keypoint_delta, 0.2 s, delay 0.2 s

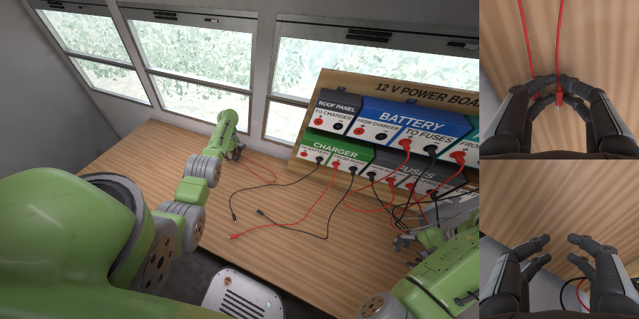R 534 589 105, 0 100 0, -29 0 96, 26, tips 19 -21 147, 18 21 147, -18 21 147, -18 -21 146. L -36 686 591, 7 100 -5, -61 0 -79, 2, tips 19 7 147, 18 -12 147, -18 -13 147, -18 14 147. Base. Camera 703, 0 76 65, 100 0 0

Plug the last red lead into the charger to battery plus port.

R500500501501500495498500503i500500500m500500500r500500500 L501508499500500503495500496t500493499i500509500m500500500r500500501 B500500500
